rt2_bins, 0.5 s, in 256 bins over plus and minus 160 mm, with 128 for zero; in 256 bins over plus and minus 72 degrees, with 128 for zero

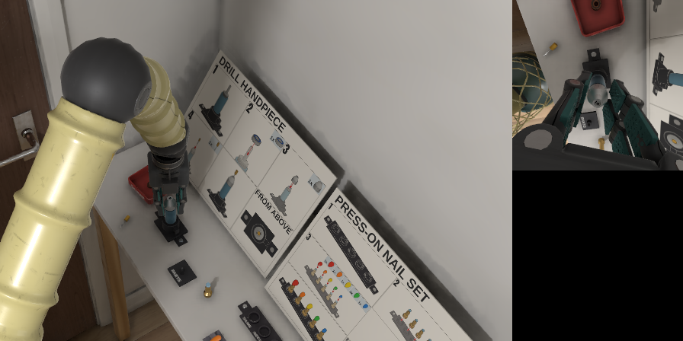R 695 -65 105, 0 0 -100, 69 -72 0, 28. Camera -33 -706 1505, 52 31 -80, 58 -81 7

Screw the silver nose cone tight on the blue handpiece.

0 128 129 128 128 128 166 186
